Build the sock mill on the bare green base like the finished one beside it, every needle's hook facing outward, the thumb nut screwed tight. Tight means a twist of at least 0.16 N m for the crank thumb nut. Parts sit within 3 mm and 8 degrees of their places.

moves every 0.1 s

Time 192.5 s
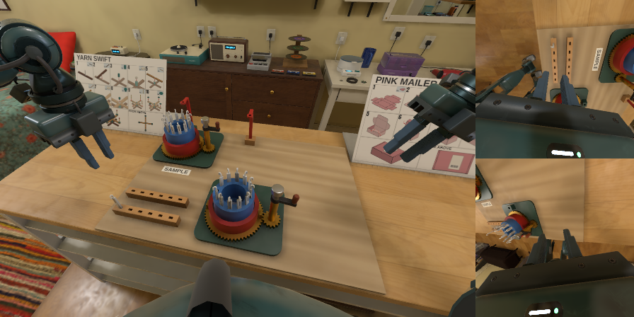C543 R581570326461592502591539486034e631536258 L425577327500600500544500590024e377533270 E494543

L476552502500483500500
L487556501500485500500
L494555500500488501500
L498550500500493500500
L500539500500497500500
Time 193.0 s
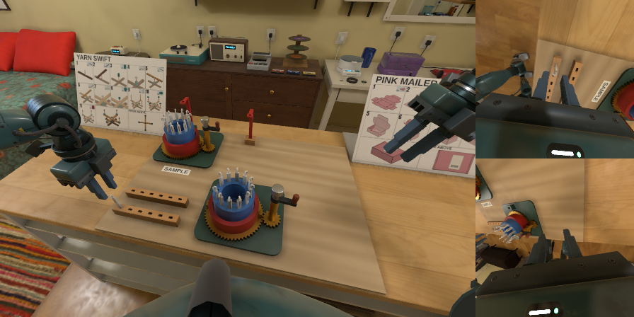C543 R581569326461592502591539486034e631536258 L417605328500600500521500598024e374543266 E494543

L501527500
L501514500
L500505500
hold
hold
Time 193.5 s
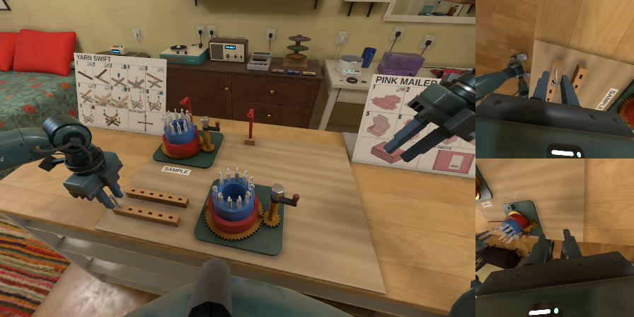C543 R581569326461592502591539486034e631536258 L417613328500600500520500598024e374546267 E494543

hold
hold
L500500500500500500476
hold
hold
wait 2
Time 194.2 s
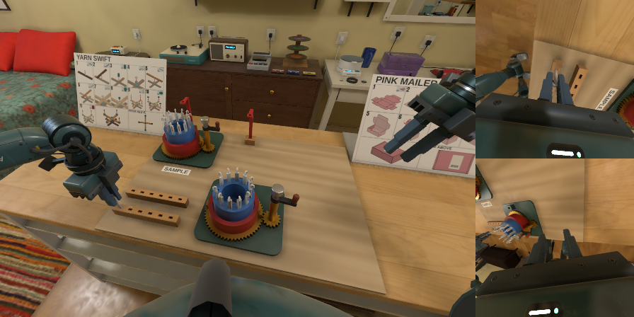C543 R581569326461592502591539486034e631536258 L417613328500600500520500598009e374546267 E494543

hold
L500495500
L500487500e500492501
L501472500500501500500
L501457500500502500500
L507448500500508500500
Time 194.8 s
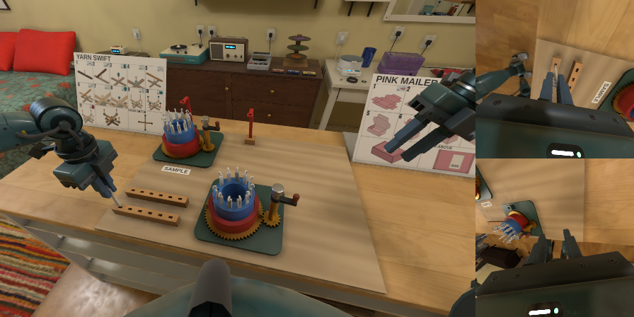C543 R581569326461592502591539486034e631535258 L418601328500600500522500598009e374541266 E494543

L519447500500516500500
L532454500500524500500
L543462501500529500500
L551470501500532499500e523484529
L555475501500533499500
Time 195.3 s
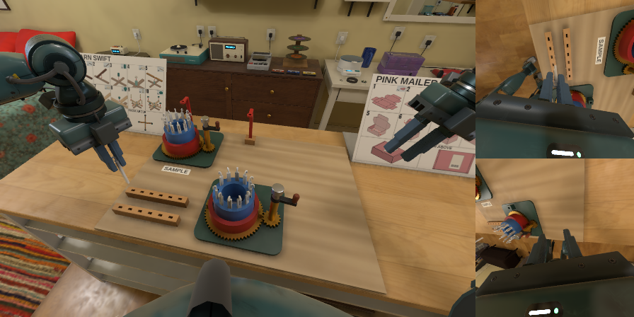C543 R581569326461592502591539486034e631535258 L436578328500600501561499579009e381533276 E494543

L556479500501534499500
L557480500501535499500
L557481500500536499500
L558483501500535499500
L557492501500533499500
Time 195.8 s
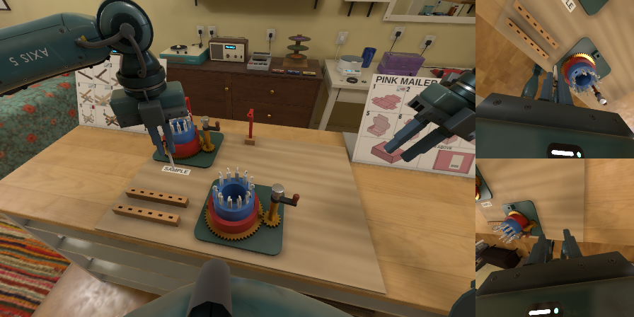C543 R581569326461592502591539486034e631535258 L466568328501600500596498527009e400527292 E494543

L555506500500530499500e541499522
L545522500500526499500
L529535500500522499500
L514536500500515498500
L504527500501508499500
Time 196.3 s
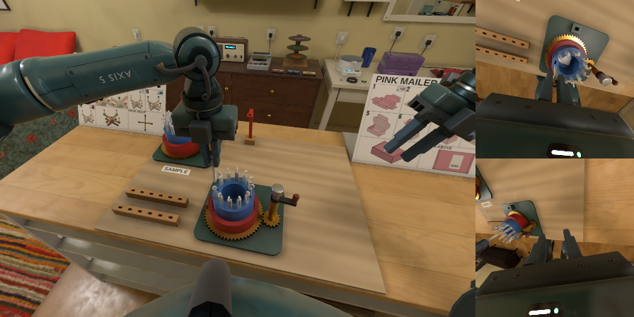C543 R581569326461592502591539486034e631535258 L486580328503600499598497483009e415532300 E494543

L501515500
L500506500500501500500
hold
hold
hold
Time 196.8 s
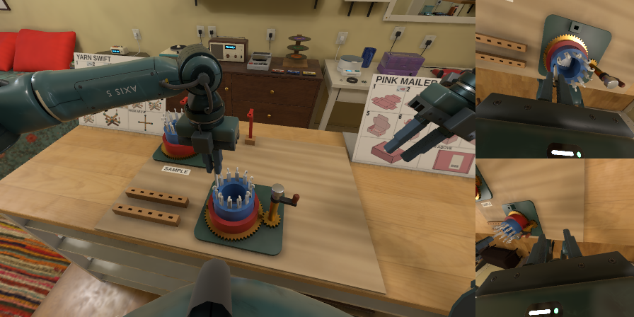C543 R581569326461592502591539486034e631535258 L486583328503600500598497480009e415535300 E494543

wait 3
L500505499
L499509499501499500500
L499511499
L500509500
L500511500
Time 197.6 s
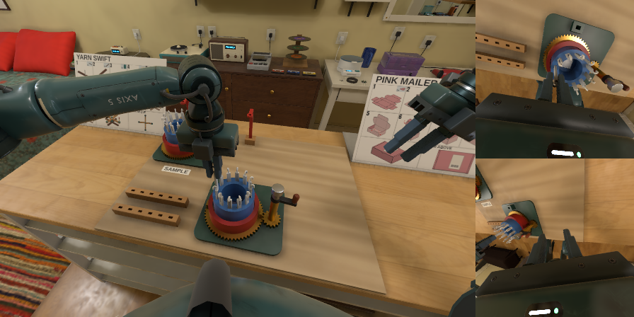C543 R581569326461592502591539486034e631536258 L486587328503600501598497481009e414536300 E494543

L500514500
L500519500
L500523500
L500524500
L500521500
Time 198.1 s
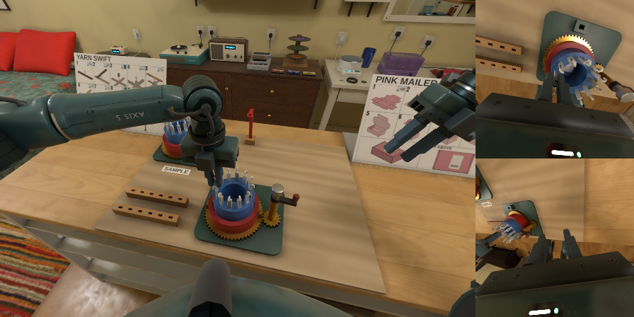C543 R581569326461592502591539486034e631536258 L486595328503600501598497481009e414541301 E494543

L500512500
L500504500
hold
hold
hold
R497493504501500499518 L500504500500500501515
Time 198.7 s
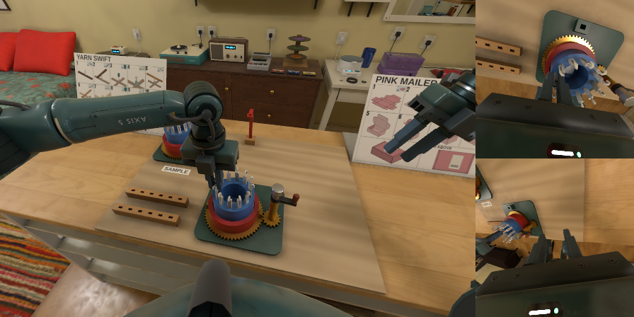C543 R580569326461592502591539486036e631536258 L486597328503600501598497481009e414542301 E494543

R493487509502501498500
R484486520504501497500
R475490530506502496500 L500498500
R467498539508502494500 L500489500
R463504544509503493500 L500478500
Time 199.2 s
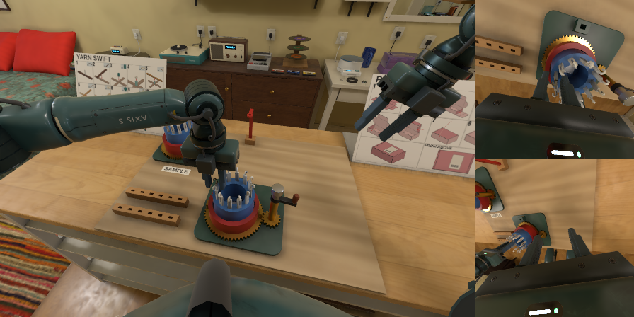C543 R569564341469594513593533487052e626528269 L486595328502600501598498481024e414541301 E494543

R462507546511503493500 L499461500500498500500
R462509547512503492500 L498448500500493500500
R462509547513503491500e468484539 L493443499500479502500
R461509547513504491500e463483538 L486449498500466504500
R462509547513504491500e459486537 L476460495500459505500
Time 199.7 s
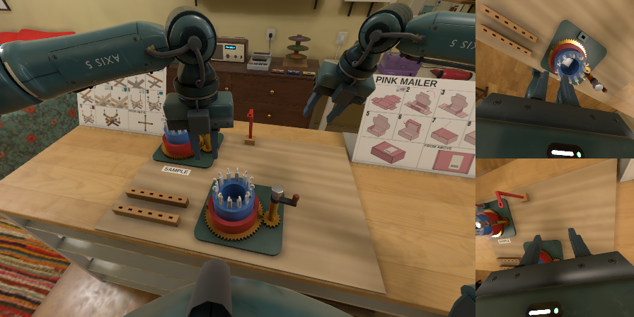C543 R548569365485593534597521486052e610519290 L482569327499600501599501516024e414528299 E494543

R462509548513503491500e455490536 L468471493499457506500e484475487
R462509548513503491500 L464482491498457505500e480473483
R462508547513504491500 L464490491497457505500e477479482
R462508546512504491500 L464496490497458504500e477489483
R462508547512503491500 L465499490496458504500
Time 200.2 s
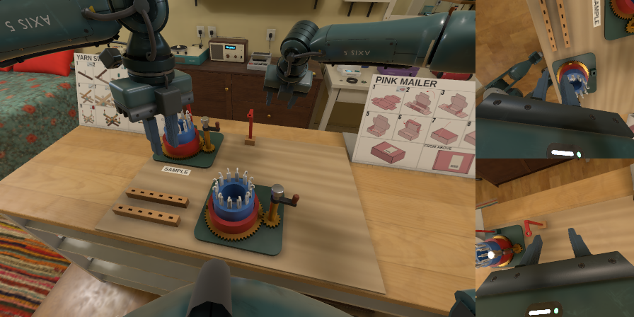C543 R528573390502585553598508483052e583516307 L463562322492599493558510581024e403517291 E494543

R464510545511503492500 L465501490496457503500
R466510542509503493500 L467502491496457503500
R471513536508502495500 L468502491495458502500
R476515529506501496500 L469502491495458501500
R486516519504501497500 L470502491495458501500e475502476
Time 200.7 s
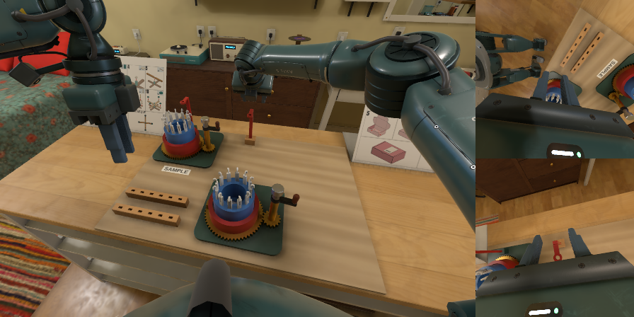C543 R512580408512577563598501480052e554527315 L446563317500598481484519597024e390519281 E494543

R493514509 L470502491495458500500e475503474
R500508504 L470502492495458499500e474506471
R501503502501500500500 L470502492495457498500e474508468
L469502493496457498500
L468502493497458497500
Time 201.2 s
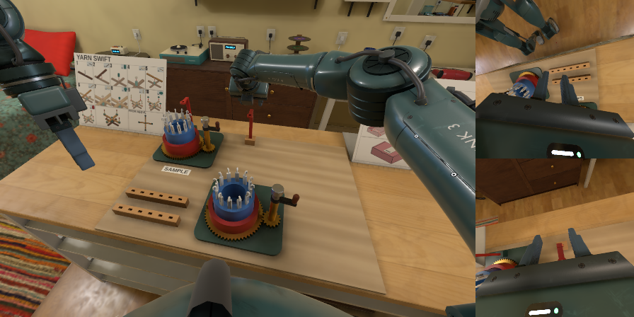C543 R511583410513575564598500480052e549530316 L429564313520596480422528556024e376522265 E494543

L466503494497458497500
L465503494497458496500
L462503494498458496500
L460504494499460496500
L462505494500465497500
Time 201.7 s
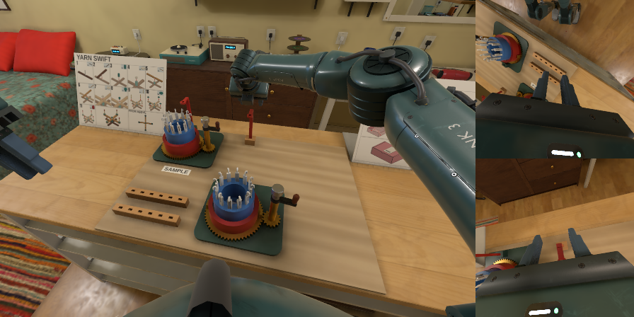C543 R511583410513575564598500480052e549530316 L412566310536593497407536494024e366531243 E494543

L467506495500471497500
L475507496500481498500
L483508498500489499500
R500500500 L492506499
hold
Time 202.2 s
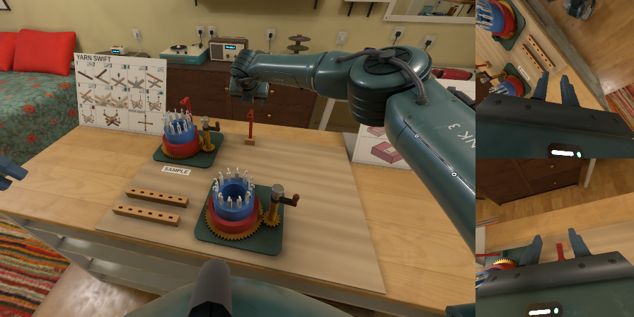C543 R511583410513575564598500480052e549530316 L400569308538592509415539465024e364537231 E494543

hold
hold
hold
R502503498500502500500
R503506496500504499500
R502512497
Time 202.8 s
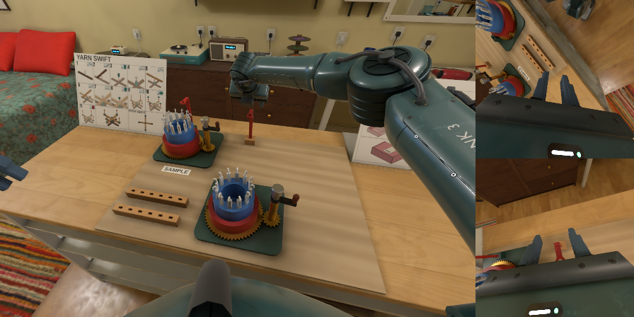C543 R512585409516575564597500476052e549530316 L400569308538592509415539465024e364537231 E494543

R500516498
R500517500
R500515500
R500513500
R500511499
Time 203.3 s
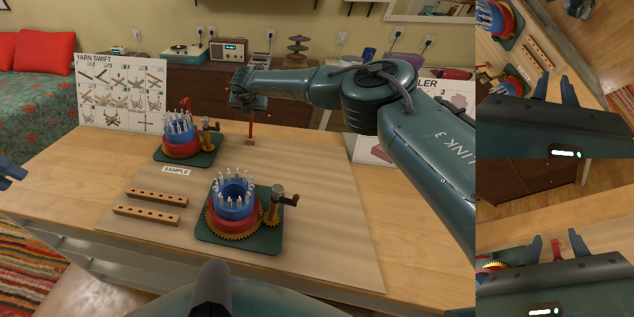C543 R512593409516575564597499476052e548535316 L400569308538592509415539465024e364537231 E494543

hold
R500502500
hold
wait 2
R500500500500500501460
R500500500500500501460
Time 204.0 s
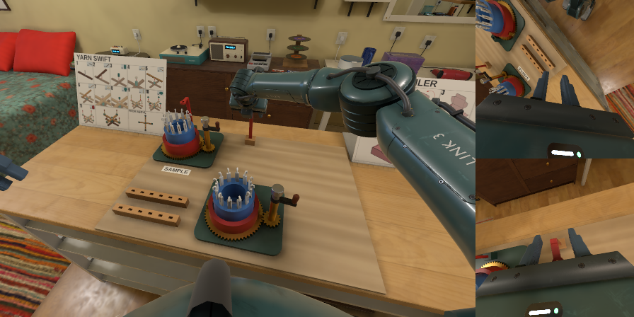C543 R512594409516575564597500476048e549535316 L400569308538592509415539465024e364537231 E494543

R500499500500500500460
R500499500500500500461
R500500500
hold
hold
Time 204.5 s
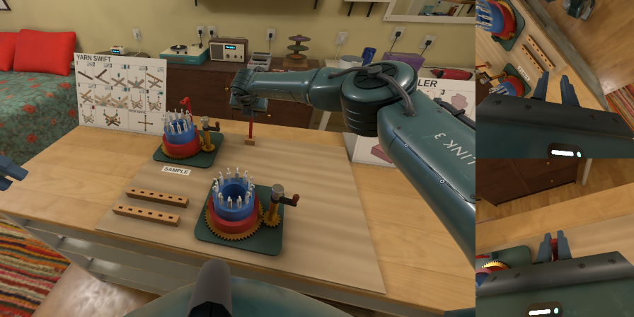C543 R512593409515575564597500476012e549535316 L400569308538592509415539465024e364537231 E494543

hold
R500496500
R500487500
R500470499
R500454498
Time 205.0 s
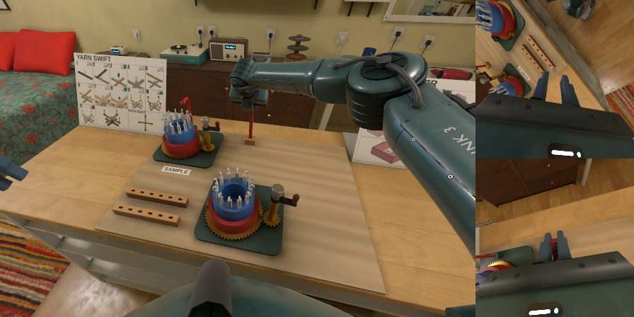C543 R512585409515575564597500476011e550532316 L400569308538592509415539465024e364537231 E494543

R498452488
R495462472499500500500
R492474457499499500500e522463491
R491482448498499500500e523466489
R490488442497499500500e520472489
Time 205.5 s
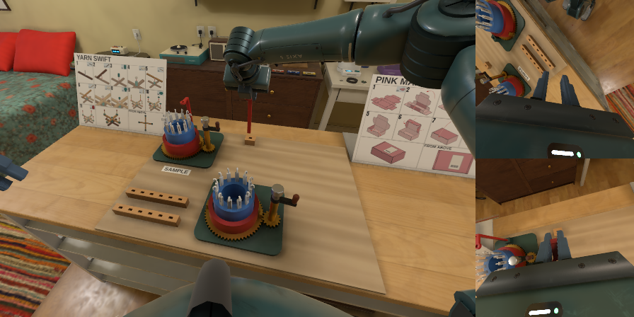C543 R508569390514576563598500478011e559515312 L400570308538592509415539465024e364537232 E494543

R489491440e517476489
R489493440498499501500e513478489
R490495442497499501500e509482490
R491499447e504486492
R492504454498500500500e500490494
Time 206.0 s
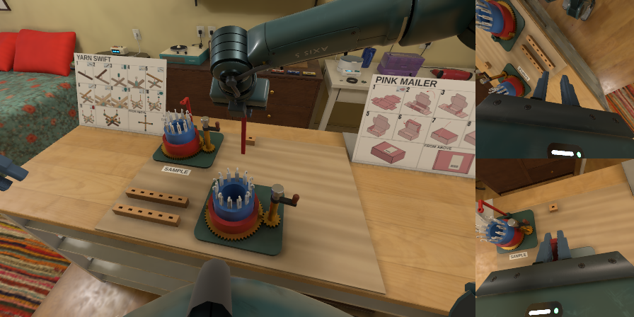C543 R503566360512578561598500480011e566504307 L400570308538592509415539465024e364537231 E494543

R493508466
R496512480
R498511492
hold
hold
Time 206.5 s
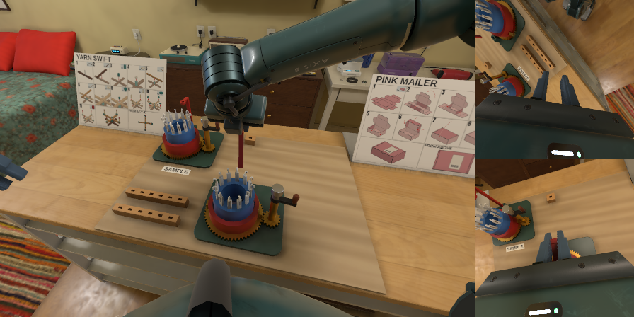C543 R502570353513579560598500479011e565503306 L400569308538592509415539465024e364537231 E494543

R500500499
hold
R500500500
hold
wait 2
R500508500
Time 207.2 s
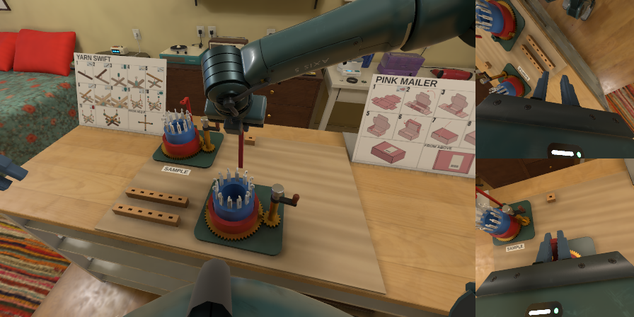C543 R502570352513579560598500479011e565503306 L400569308538592509415539465024e364537231 E494543

R501517499501499500500
R501524499
R501525499
R500521499
R500517499
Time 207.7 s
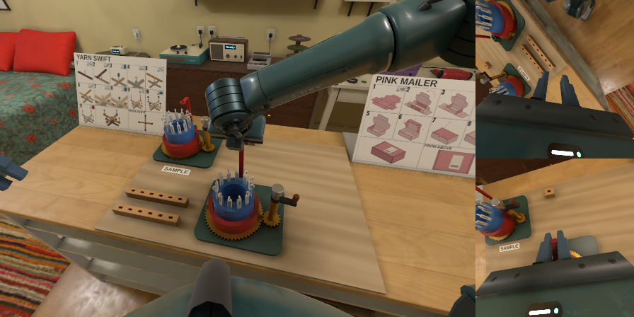C543 R502581352512578561598500480011e563508309 L400569308538592509415539465024e364537231 E494543

R499512500
R500508500
R500506500
R500506500e497499500
R500506500e497500500
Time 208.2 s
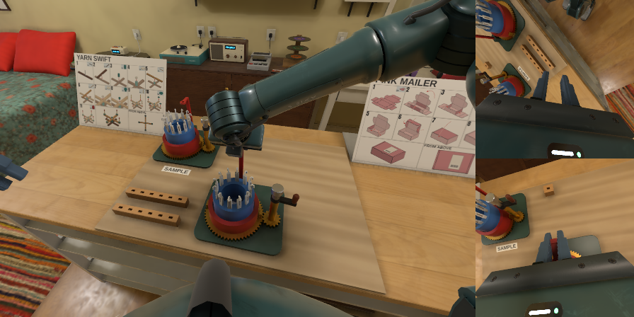C543 R502584352512578562598500480011e562510310 L400569308538592509415539465024e364537232 E494543

R500506500499500500500
hold
hold
hold
R500499500
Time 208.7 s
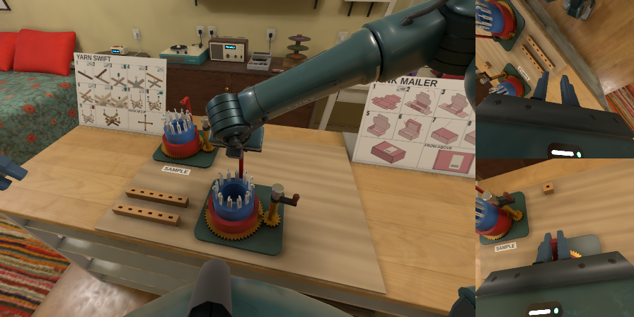C543 R502586352512578561598500480011e562510310 L400569308538592509415539465024e364537232 E494543

R500499501
hold
hold
hold
R501504500
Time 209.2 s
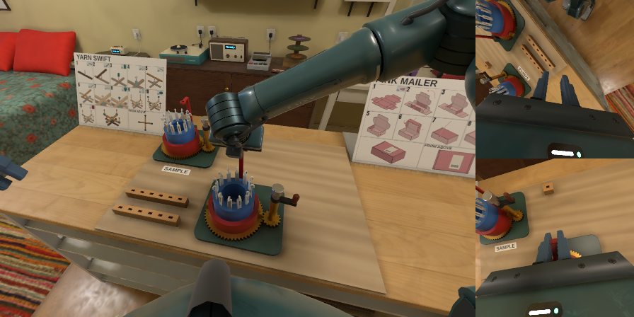C543 R502586352512578561598500480011e562510310 L400569308538592509415539465024e364537231 E494543

R501509500
R501511500
R500510500
R500508500
R500506500
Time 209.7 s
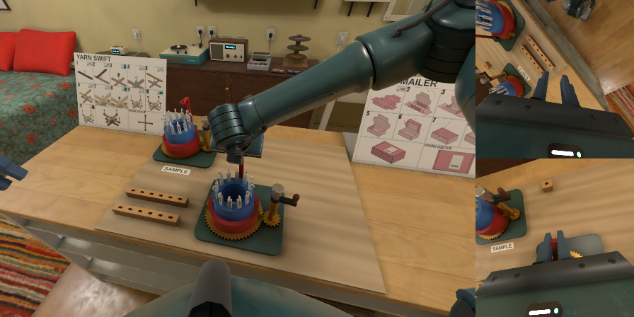C543 R502590352512578561598500480011e561513311 L400569308538592509415539465024e364537231 E494543

R500503500
hold
hold
R500502500500500500540
R500502500500500500540
R500502500500500500540
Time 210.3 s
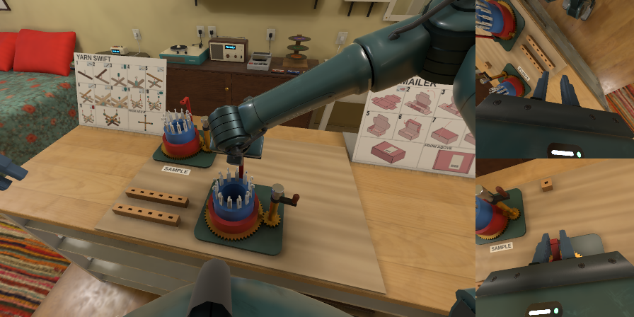C543 R502591352512578561598500480025e561513311 L400569308538592509415539465024e364537231 E494543

R500500500500500500540
R500499500
hold
hold
hold
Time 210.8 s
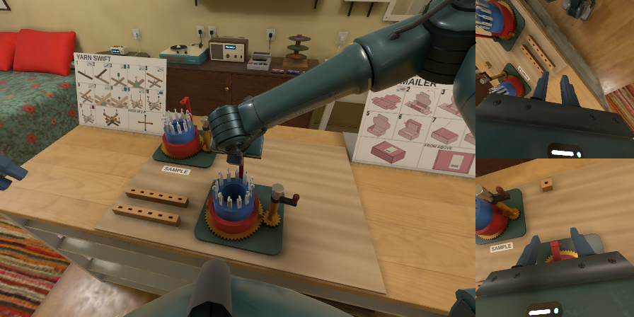C543 R502591352512578561598500480060e561513311 L400569308538592509415539465024e364537231 E494543

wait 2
R500495500
R500486500
R504473499
R513460497e519476487
R525457494
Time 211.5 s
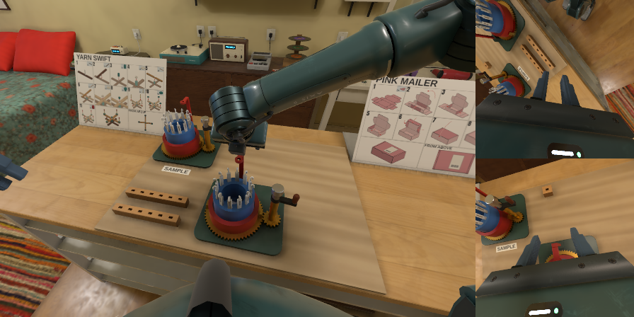C543 R504580352512578561598500480060e565507308 L400569308538592509415539465024e364537231 E494543

R538465490
R549475488
R555479487
R557482485e557497467
R557485485e556502463
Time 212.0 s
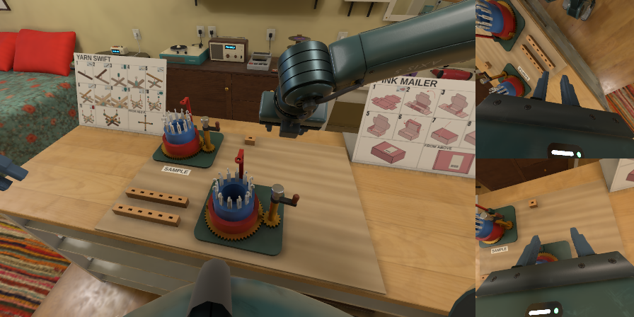C543 R529566345512578561598500480060e593502295 L400570308538592509415539465024e364537231 E494543

R552489486
R546495488
R535501491
R522507495
R511508497
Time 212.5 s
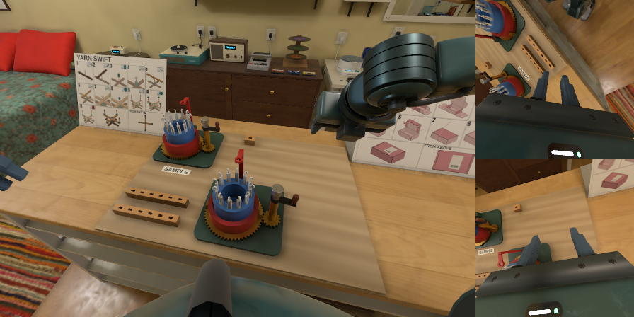C543 R550565340512578561598500480060e613509280 L400570308538592509415539465024e364537231 E494543

R504505499
hold
hold
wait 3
R500501500
hold
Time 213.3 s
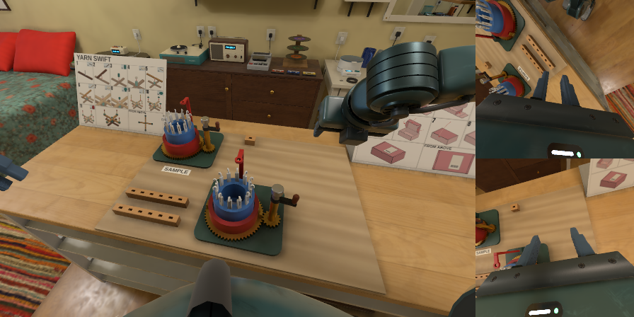C543 R552566339513578561598500480060e614510280 L400570308538592509415539465024e364537231 E494543

hold
hold
hold
hold
hold
